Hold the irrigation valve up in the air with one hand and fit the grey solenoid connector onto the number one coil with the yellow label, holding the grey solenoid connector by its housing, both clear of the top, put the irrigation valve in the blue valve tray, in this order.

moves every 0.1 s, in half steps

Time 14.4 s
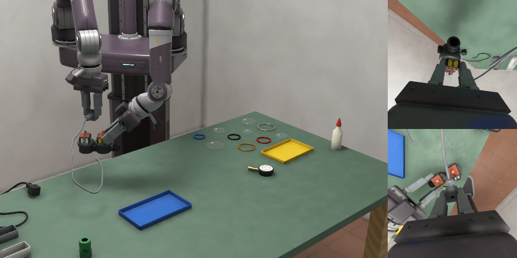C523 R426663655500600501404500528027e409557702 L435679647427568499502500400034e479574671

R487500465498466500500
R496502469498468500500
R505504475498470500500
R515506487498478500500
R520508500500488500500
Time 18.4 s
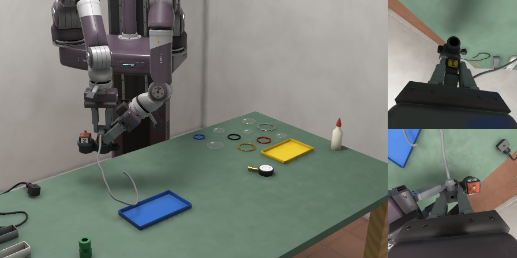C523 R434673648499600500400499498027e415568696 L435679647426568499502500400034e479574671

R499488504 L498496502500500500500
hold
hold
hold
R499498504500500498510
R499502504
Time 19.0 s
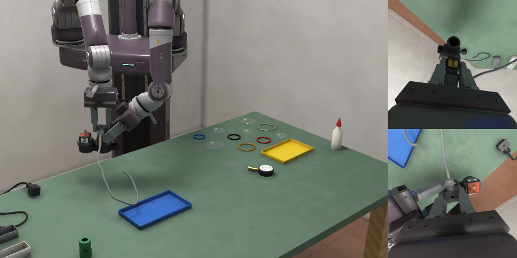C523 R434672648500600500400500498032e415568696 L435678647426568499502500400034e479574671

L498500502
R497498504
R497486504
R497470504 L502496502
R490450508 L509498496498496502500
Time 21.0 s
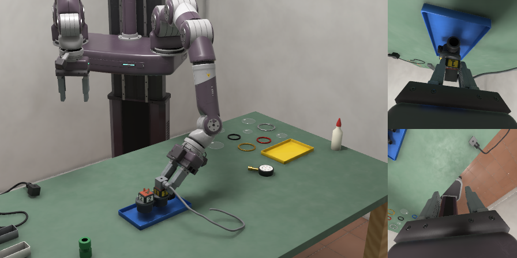C523 R413651658500600500400500498060e401547709 L482702606444568453565501424034e505600666

L499538504
L499522504
hold
hold
hold
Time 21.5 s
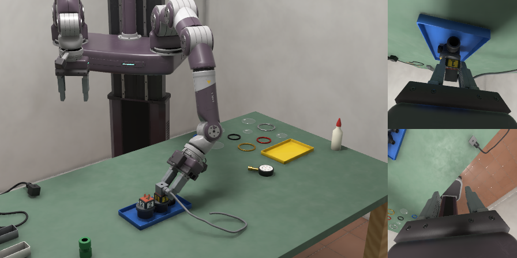C523 R412651658500600500400500498060e401547708 L482705606444567452565500424034e505605665

hold
hold
hold
L497508504500500498514
hold
hold
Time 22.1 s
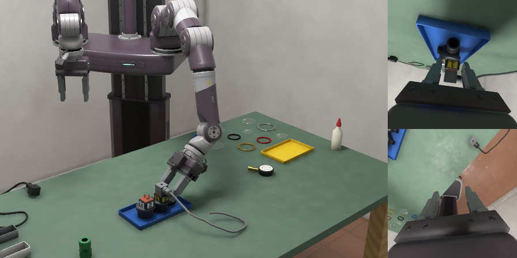C523 R413651658500600500400500498060e401547708 L482706606444567452565500424048e505606665

L497504505
hold
L499504506
L502500509
L509494514
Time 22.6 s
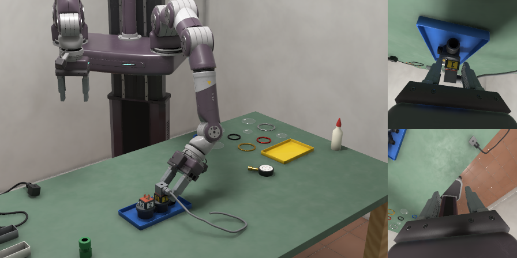C523 R412651658500600500400500498060e401547708 L483706607444567452565500424048e506606666

L518480520
L529460529
L532438533500500500507
L528414530
L521406525502502500505
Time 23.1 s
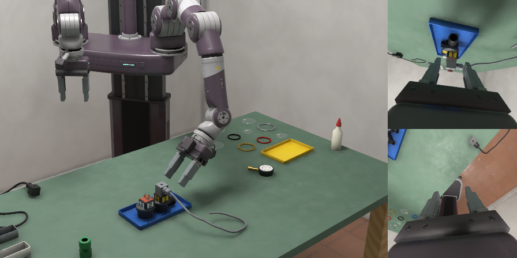C523 R413651658500600500400500498060e401547709 L490694613445568451566500425055e511592670

L516412520
L511430515
L506452511
L502472509
hold
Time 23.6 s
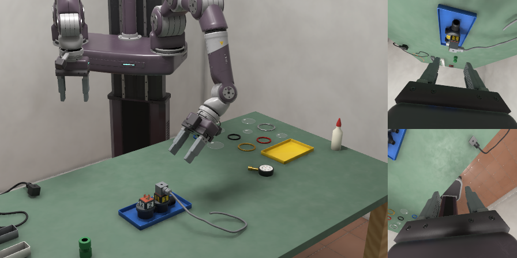C523 R412651658500600500400500498060e401547708 L493678616444568452565500424060e512578674

L500494502500500500503
L498498502
hold
L497498504
hold
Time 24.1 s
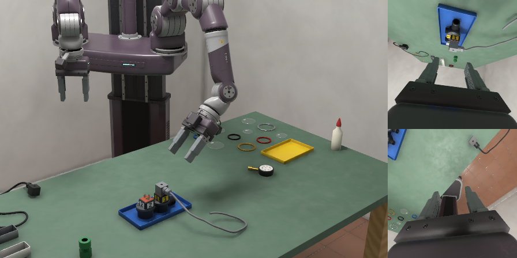C523 R412651658500600500400500498060e401547709 L493678616444568452565500424063e512578674

hold
hold
hold
hold
hold
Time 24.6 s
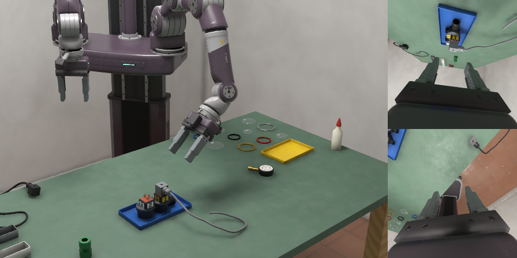C523 R413651658500600500400500498060e401547709 L493678616444568452565500424063e512578674

done
